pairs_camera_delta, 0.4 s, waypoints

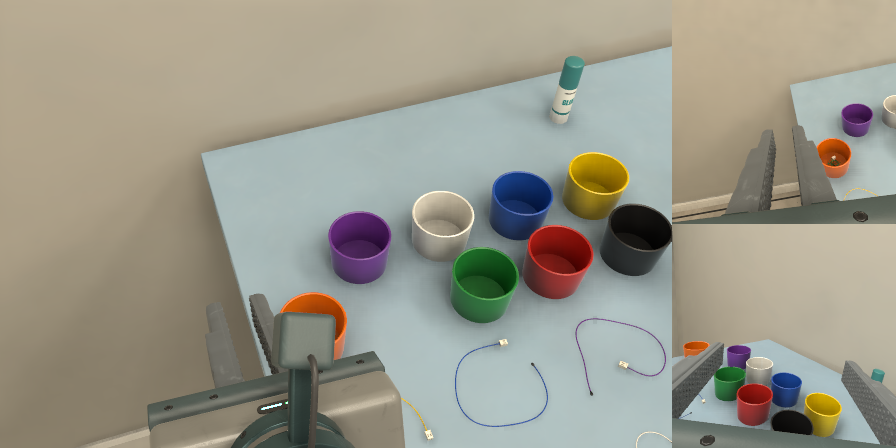R 392 -41 670, -89 -29 35, 45 -67 59, 128. L -69 69 524, -27 -32 91, 96 -19 21, 20. Camera 681, -1 -64 -77

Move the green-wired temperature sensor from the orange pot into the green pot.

R: position x=+1 y=+0 z=-1 rotation rx=+0.1 ry=-0.1 rz=+0.0 | L: position x=+31 y=+9 z=+90 rotation rx=-27.8 ry=+6.8 rz=-8.5
